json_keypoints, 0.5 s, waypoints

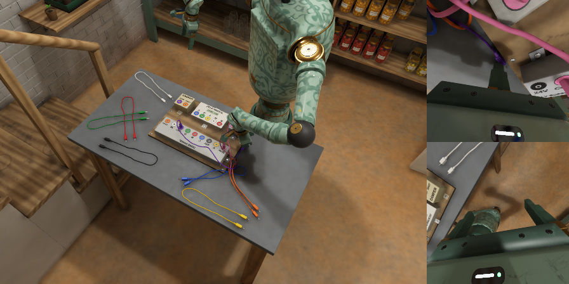R 387 -313 198, 21 -1 -98, -1 -100 1, 110. L 292 278 26, -25 3 -97, -11 -99 0, 0. Base. Camera 705 1003 1195, -19 -55 -81, -94 33 0
{"right": {"points": [361.2, -312.2, 315.2, 387.1, -248.0, 197.6, 386.3, -378.0, 198.3]}, "left": {"points": [321.7, 274.9, 142.4, 291.0, 268.5, 26.1, 293.2, 288.4, 26.2]}, "base": [0.0, 0.0, 0.000]}

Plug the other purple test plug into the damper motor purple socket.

{"right": {"points": [360.9, -311.6, 315.5, 386.9, -247.5, 197.9, 386.0, -377.5, 198.7]}, "left": {"points": [271.1, 295.9, 137.8, 239.8, 289.8, 21.7, 242.2, 309.7, 21.7]}, "base": [0.1, 0.0, 0.000]}
